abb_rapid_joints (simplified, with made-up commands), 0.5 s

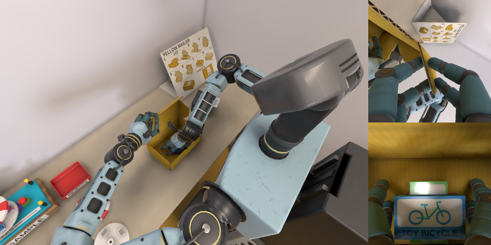R joints 88 18 -119 116 -131 71 21, 406 -25 802, 42 0 -91, 1 -100 0, 112, tips 18 -66 131, 19 66 131, -19 67 131, -19 -67 131. L joints 94 69 -106 128 -46 12 -25, 448 49 1029, 35 -88 -32, 54 -9 84, 1, tips 18 5 128, 19 -12 130, -19 -2 127, -19 14 131. Torso joints 673. Base. Camera 80 299 1595, 38 -46 -80, -75 -67 3
T_ROB_R: MoveAbsJ [88.4,18.1,-118.9,115.6,-131.3,71.4,20.9], v10, fine, tool0;
T_ROB_R: g_MoveTo 111.7;
T_ROB_R: Set_thumb [18.4,-66.1,131.5];
T_ROB_R: Set_index [18.6,66.1,131.3];
T_ROB_R: Set_middle [-18.6,66.7,130.7];
T_ROB_R: Set_ring [-18.6,-66.9,131.2];
T_ROB_L: MoveAbsJ [93.6,69.4,-106.4,127.7,-46.1,11.9,-25.4], v10, fine, tool0;
T_ROB_L: g_MoveTo 1.1;
T_ROB_L: Set_thumb [18.5,5.0,127.6];
T_ROB_L: Set_index [18.6,-12.3,130.5];
T_ROB_L: Set_middle [-18.6,-1.7,126.5];
T_ROB_L: Set_ring [-18.6,14.0,131.1];
Set_torso [673.1];
Set_base [0.0,0.0,0.0];

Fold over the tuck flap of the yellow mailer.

T_ROB_R: MoveAbsJ [87.2,18.1,-119.2,114.9,-132.4,71.1,21.0], v10, fine, tool0;
T_ROB_R: Set_index [18.6,66.9,131.3];
T_ROB_R: Set_middle [-18.6,60.8,133.7];
T_ROB_R: Set_ring [-18.6,-62.7,131.9];
T_ROB_L: MoveAbsJ [33.4,68.1,-57.8,129.8,-37.9,5.7,-82.7], v500, fine, tool0;
T_ROB_L: g_MoveTo 6.1;
T_ROB_L: Set_thumb [18.5,11.3,130.5];
T_ROB_L: Set_index [18.6,-11.2,130.8];
T_ROB_L: Set_middle [-18.6,-11.7,131.1];
T_ROB_L: Set_ring [-18.6,10.2,131.2];
Set_torso [674.9];
Set_base [0.2,-0.1,0.0];
